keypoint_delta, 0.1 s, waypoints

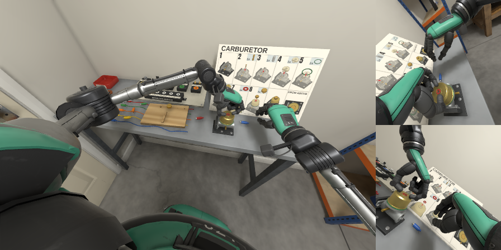R 267 361 334, -3 75 66, -5 -66 75, 8, tips 15 35 124, 21 58 125, 4 58 125, -12 59 122, -28 61 110. L 156 380 366, 3 100 1, -99 3 -12, 12, tips 18 -27 107, 18 -65 108, 7 -44 73, -10 -40 63, -21 -39 57. Base. Head 21 45. Camera 466, -3 77 64, 100 3 0

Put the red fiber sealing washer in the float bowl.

R499499500502504497501498503t500499500i500500500m500500499r500500500 L500493500505499501496499500t500500500i500500500m500500500r500500502l500500501 B500500500 E498497
